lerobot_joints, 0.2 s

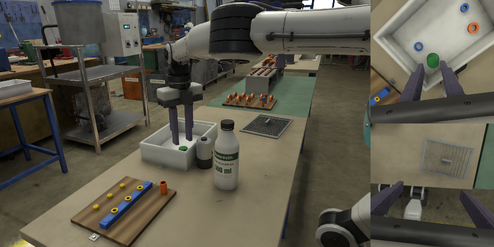R joints 120 53 -98 115 -66 97 -118, 381 -221 274, 0 0 -100, 0 -100 0, 128. L joints 91 16 -104 57 -81 79 -166, 593 133 79, 0 0 -100, -44 -90 0, 36. Torso joints 241. Base. Camera 190 714 409, 52 -77 -37, -84 -54 -5
{"right_j1.pos": 120.5, "right_j2.pos": 52.6, "right_j3.pos": -98.2, "right_j4.pos": 114.9, "right_j5.pos": -66.5, "right_j6.pos": 96.9, "right_j7.pos": -117.7, "right_grip.pos": 100, "left_j1.pos": 91.5, "left_j2.pos": 16.1, "left_j3.pos": -104.1, "left_j4.pos": 57.1, "left_j5.pos": -81.3, "left_j6.pos": 79.0, "left_j7.pos": -165.9, "left_grip.pos": 28, "t1.pos": 240.7, "forward.pos": 0.0, "left.pos": 0.0, "turn_left.pos": 0.0}

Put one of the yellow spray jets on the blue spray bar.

{"right_j1.pos": 120.5, "right_j2.pos": 52.6, "right_j3.pos": -98.2, "right_j4.pos": 114.9, "right_j5.pos": -66.5, "right_j6.pos": 96.9, "right_j7.pos": -117.7, "right_grip.pos": 100, "left_j1.pos": 94.2, "left_j2.pos": 19.8, "left_j3.pos": -103.5, "left_j4.pos": 59.7, "left_j5.pos": -80.5, "left_j6.pos": 81.4, "left_j7.pos": -162.7, "left_grip.pos": 28, "t1.pos": 240.7, "forward.pos": -0.2, "left.pos": 0.0, "turn_left.pos": 0.0}
